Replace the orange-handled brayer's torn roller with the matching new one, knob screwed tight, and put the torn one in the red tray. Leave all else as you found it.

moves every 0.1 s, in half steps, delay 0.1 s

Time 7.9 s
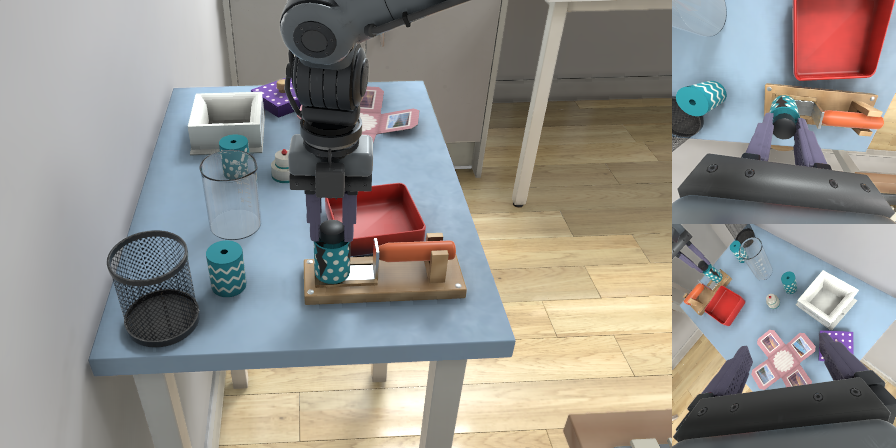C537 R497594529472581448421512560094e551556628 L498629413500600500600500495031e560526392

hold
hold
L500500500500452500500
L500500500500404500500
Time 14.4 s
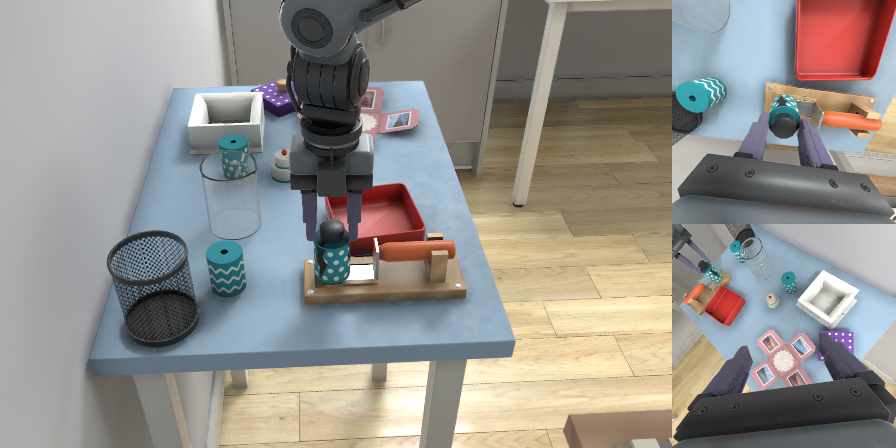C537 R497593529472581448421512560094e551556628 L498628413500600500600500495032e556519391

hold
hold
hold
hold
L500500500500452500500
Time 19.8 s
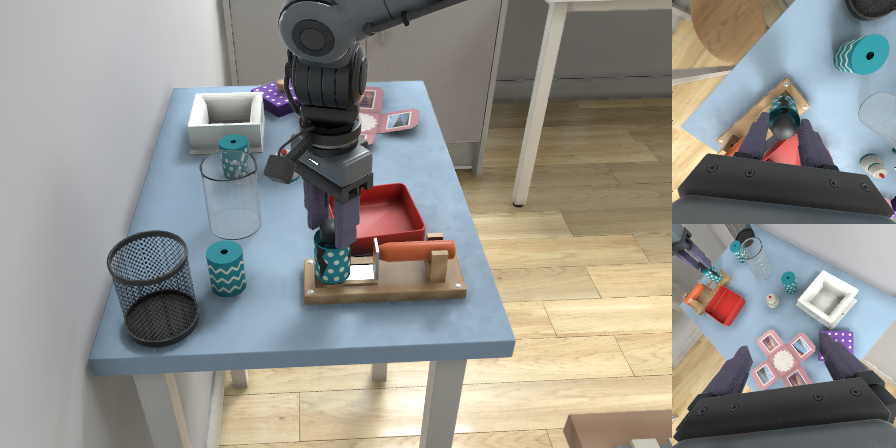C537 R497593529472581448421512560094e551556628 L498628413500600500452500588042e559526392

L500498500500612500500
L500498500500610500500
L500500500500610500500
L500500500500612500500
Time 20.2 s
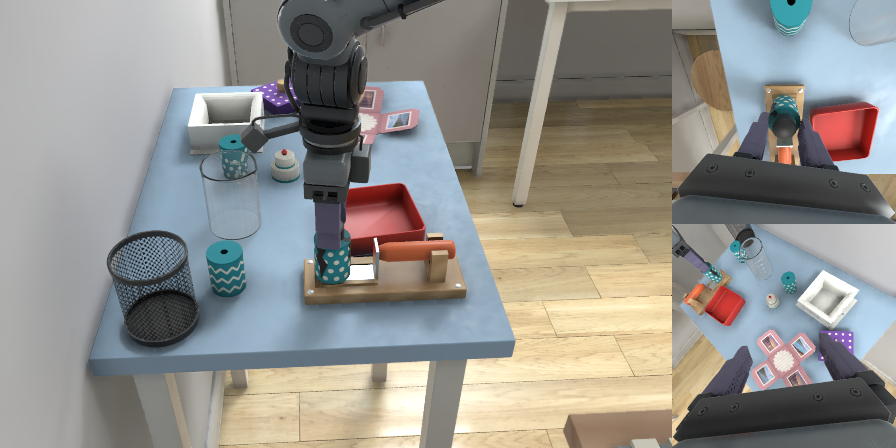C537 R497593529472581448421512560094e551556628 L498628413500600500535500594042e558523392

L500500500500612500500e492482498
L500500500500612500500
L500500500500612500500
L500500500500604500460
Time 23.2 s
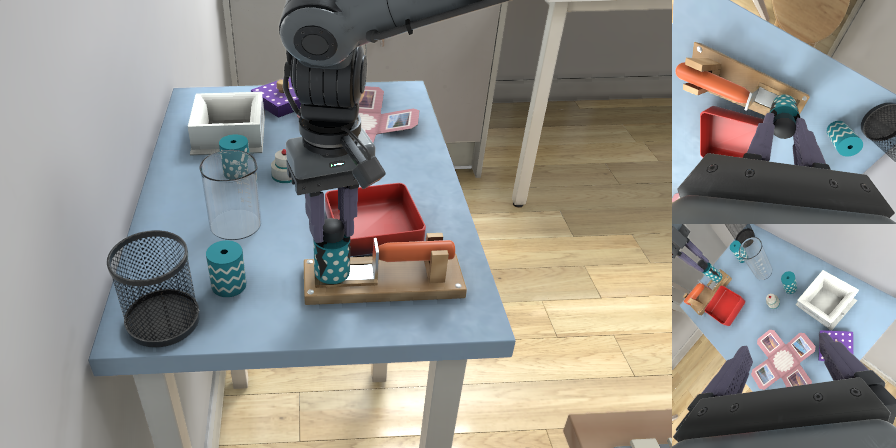C537 R497593529472581448421512560094e551556628 L498628413500600500413500451029e562532393

L500500498500390500500
L502500498500390500500e504508502
L500500498500388500500
L500500498498388500500
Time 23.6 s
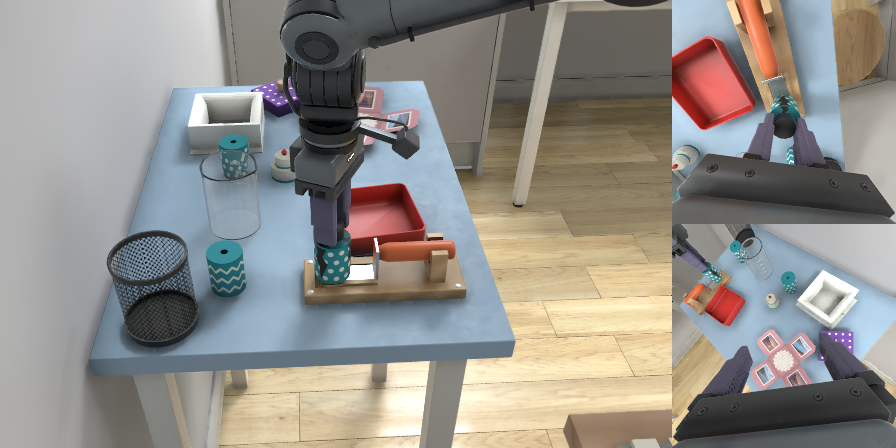C537 R497594529472581448421512560094e551556628 L498628413500600500480500402029e564534394

L500500500498388500500
L500500500500388500500
L500500498500396500513
L500500500500436500500
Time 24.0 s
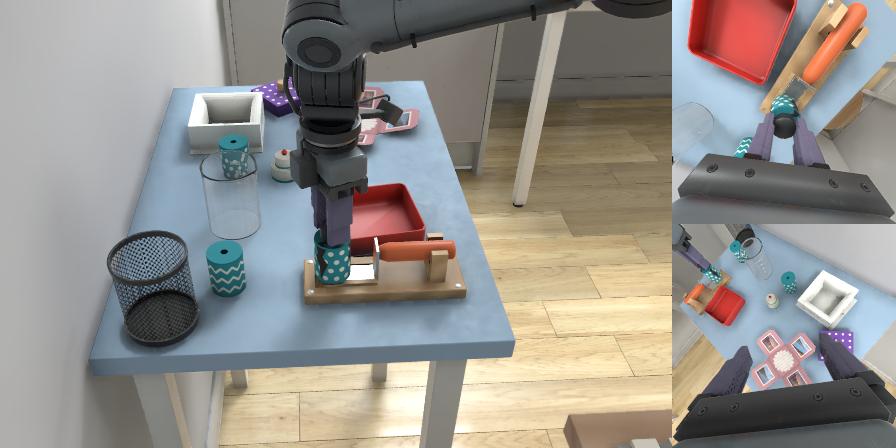C537 R497593529472581448421512560094e551556628 L498628413500600500561500420029e565538396

L500500500500478500500
hold
hold
hold
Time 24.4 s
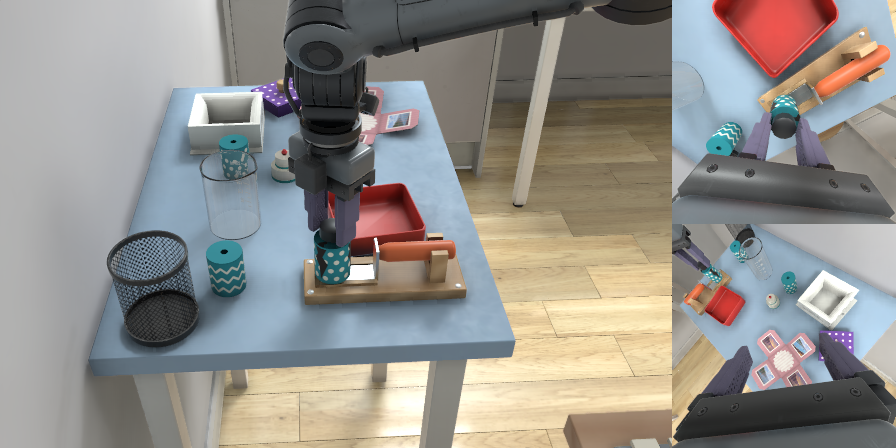C537 R497593529472581448421512560094e551556628 L498628413500600500575500433042e565538396

L500500500500508500500
L500500500500548500500
L500500500500590500500
L500500500500608500500
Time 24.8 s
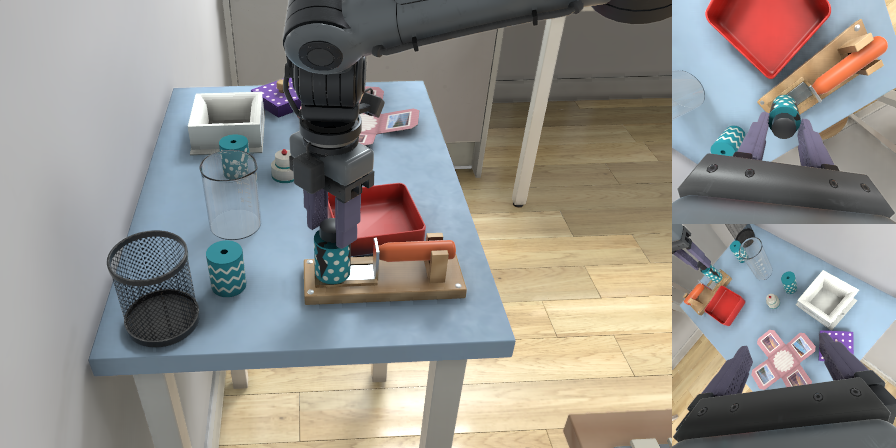C537 R497594529472581448421512560094e551556628 L498628413500600500555500417042e565537395

L500500500500612500500
L500500500500612500500
L500498500500612500500
L500500500500612500500e492480492
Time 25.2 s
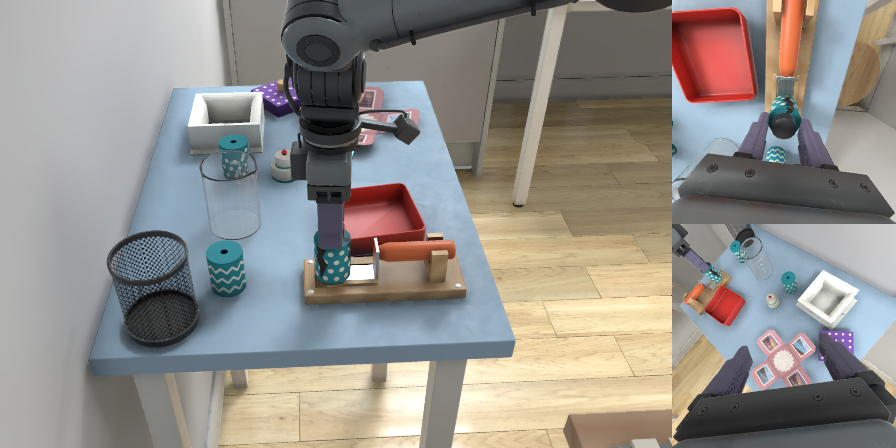C537 R497594529472581448421512560094e551556628 L498628413500600500473500404042e563534394

L500500500500612500500
L500500500500612500500
L500500500500610500500
L500500500500610500500
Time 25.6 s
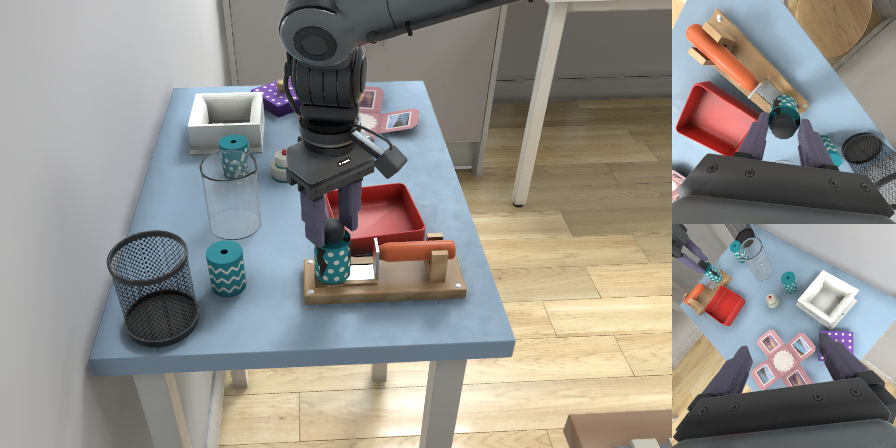C537 R497593529472581448421512560094e551556628 L498628413500600500409500458042e562530393

L500500500500612500500
L500500500500612500500
L500500500500612500500
L500500500500612500500
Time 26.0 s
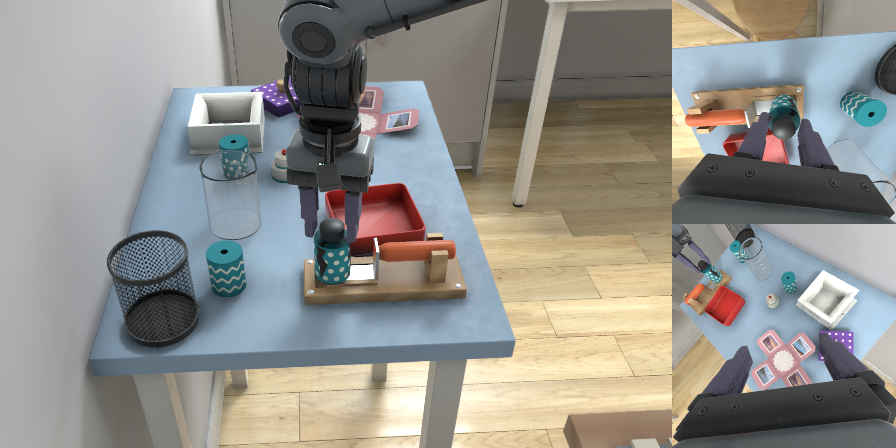C537 R497593529472581448421512560094e551556628 L498628413500600500409500541042e560528392

L500500500500612500500
L500498500500612500500
L500500500500612500500
L500500500500610500500e494480496
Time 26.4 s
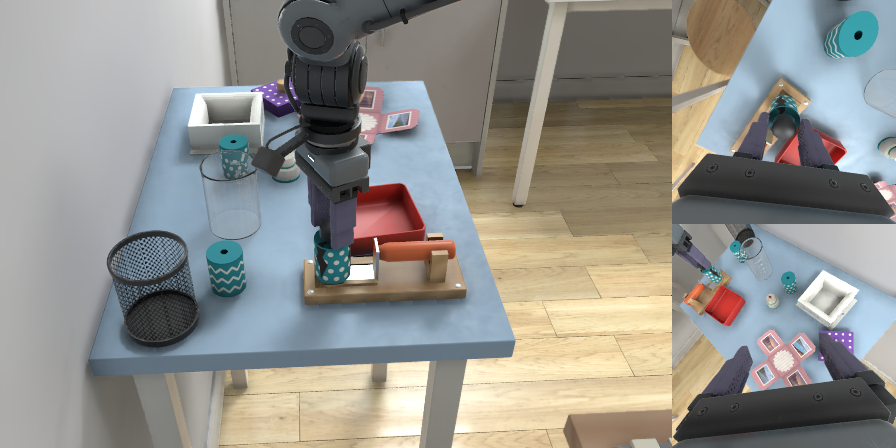C537 R497594529472581448421512560094e551556628 L498628413500600500473500596042e559525392

L500500500500610500500
L498500500502612500500
L502500500500612500500
L500500500500612500500
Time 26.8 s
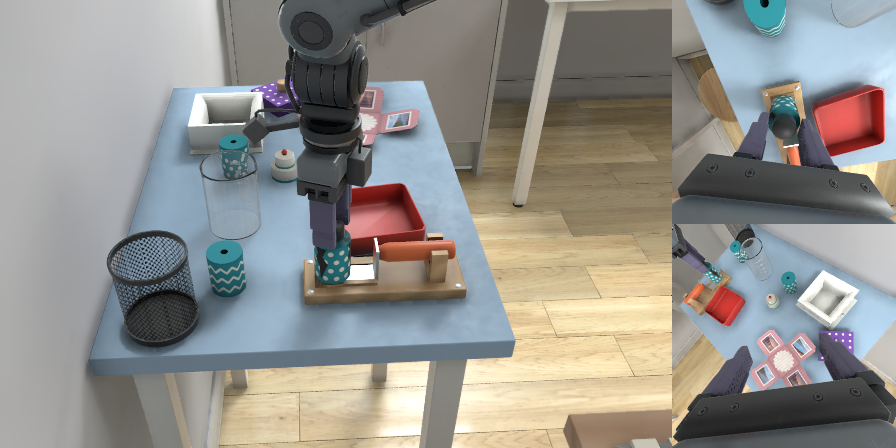C537 R497594529472581448421512560094e551556628 L498628413500600500555500584042e558522391

L500500500500612500500
L500500500500612500500
L500500500500604500460
L500500500500564500460
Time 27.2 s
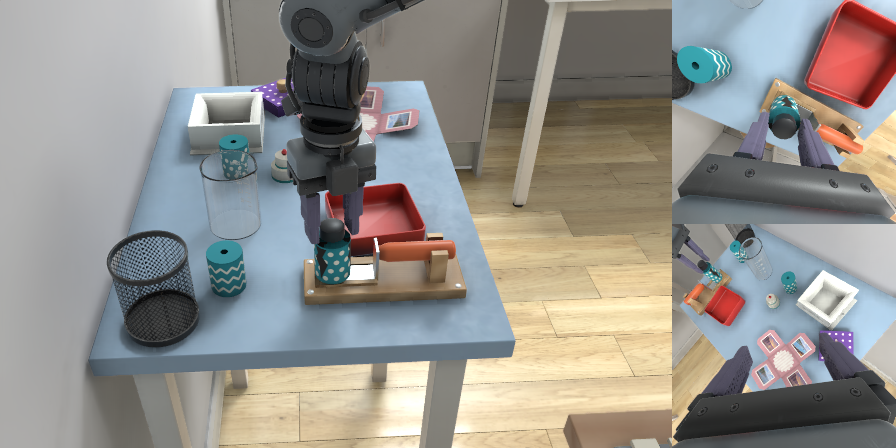C537 R497594529472581448421512560094e551556628 L498628413500600500599500514042e556519391

L500498500500522500460
L502500500500502500463
L500500500
hold
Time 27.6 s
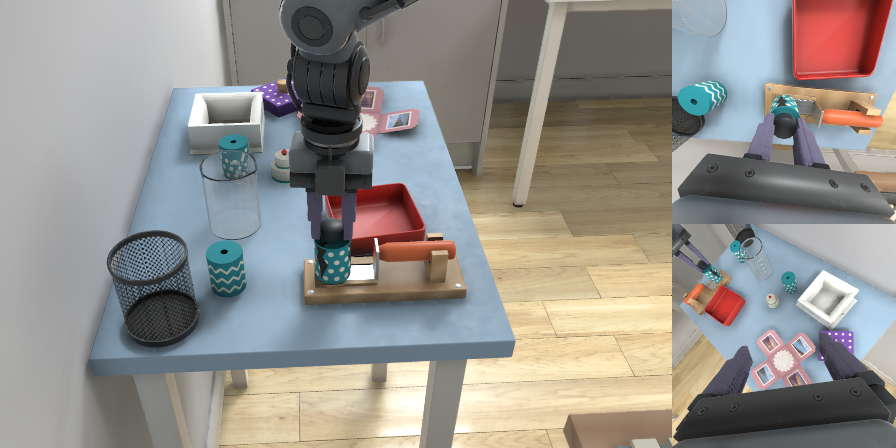C537 R497594529472581448421512560094e551556628 L498628413500600500600500495029e556519391

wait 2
L500500500500452500500
L500500500500404500500
L500500500500390500500
L500500500500388500500
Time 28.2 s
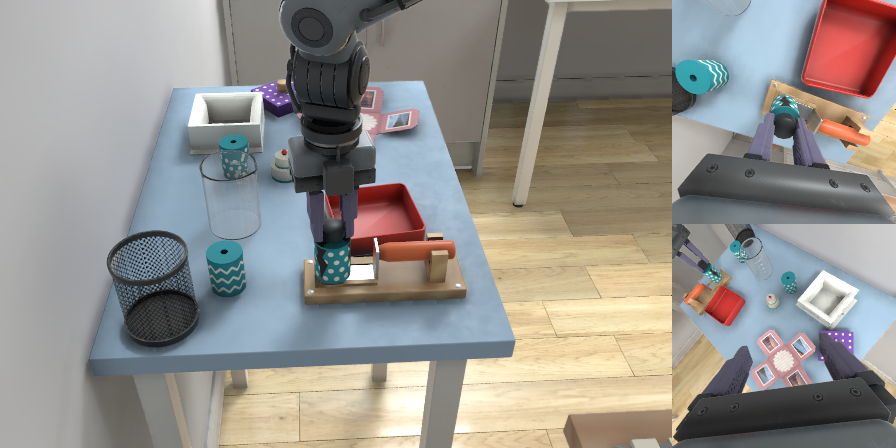C537 R497594529472581448421512560094e551556628 L498628413500600500591500541029e557521391

L500500500500388500500
L500500500500388500500
L500500500500390500500e504504500
L500500500500388500500
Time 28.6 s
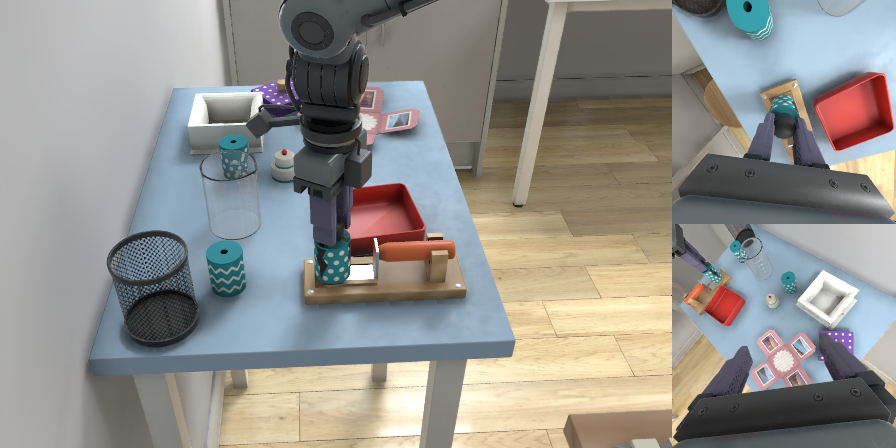C537 R497594529472581448421512560094e551556628 L498628413500600500529500596029e558523392

L500500500500388500500
L500500500500388500500
L500500500500388500500
L500500500500388500500
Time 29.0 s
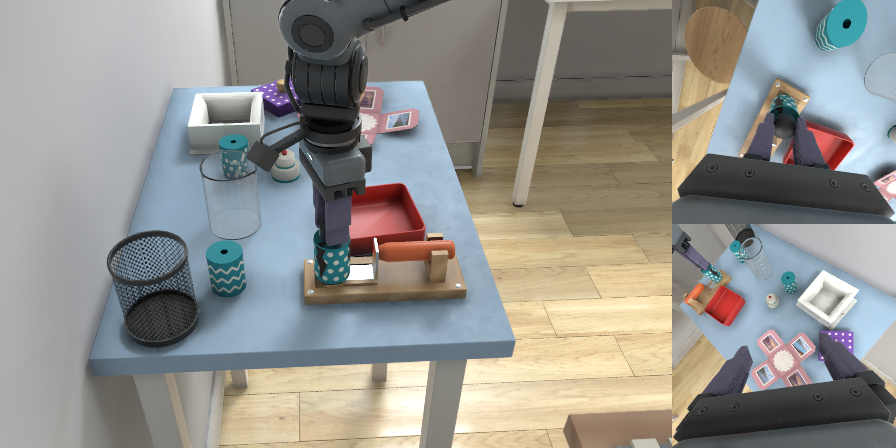C537 R497594529472581448421512560094e551556628 L498628413500600500446500584029e560526392

L500500500500388500500
L500500500500388500500
L500500500500388500500
L500500498500388500500
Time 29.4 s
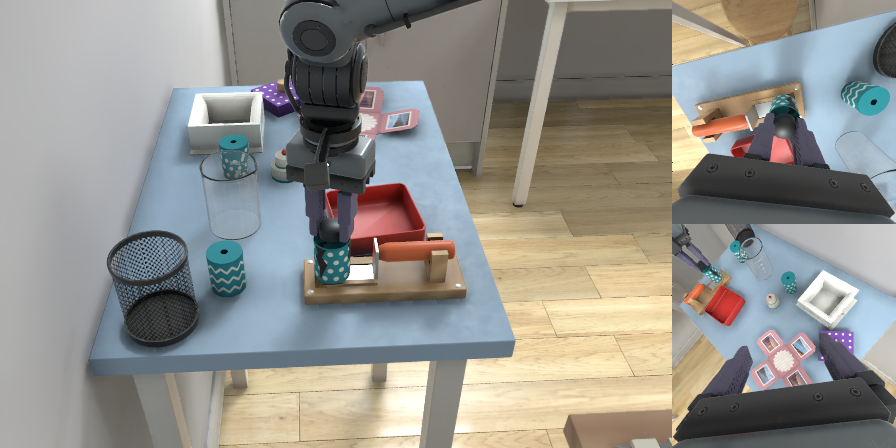C537 R497593529472581448421512560094e551556628 L498628413500600500401500514029e562529393

L500500498500388500500
L500500500500388500500
L500500500500388500500
L500500500500388500500e502508504
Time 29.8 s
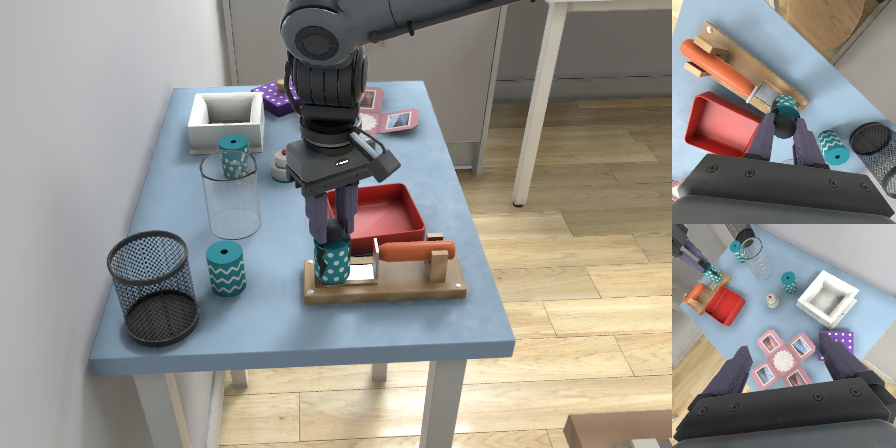C537 R497593529472581448421512560094e551556628 L498628413500600500425500434029e563533393

L502500500500388500500
L500500500500388500500
L500500500500388500500
L500500500500390500500
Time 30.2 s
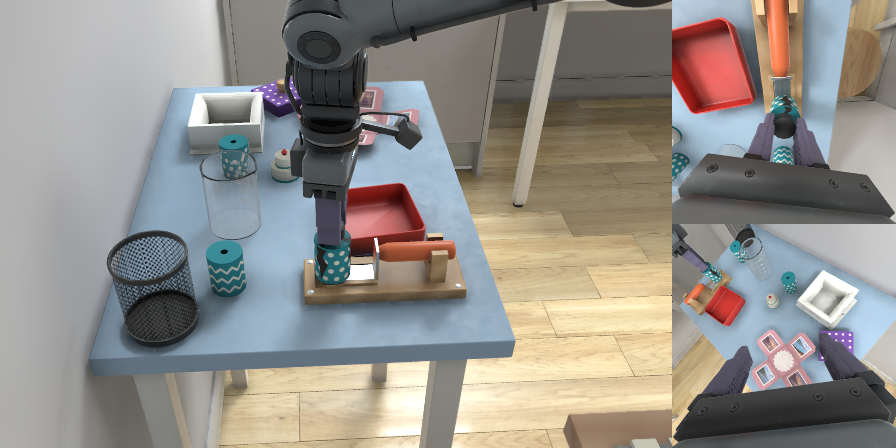C537 R497594529472581448421512560094e551556628 L498628413500600500502500400029e564535394

L500500500500388500500
L500500500500396500500
L500500500500436500500
L500500500500478500500
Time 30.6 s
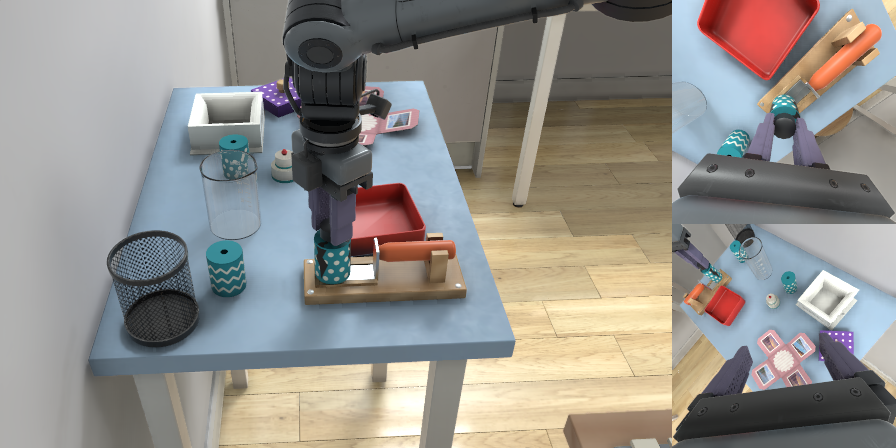C537 R497594529472581448421512560094e551556628 L498628413500600500572500430029e565538396

hold
hold
L500496500
L500494500
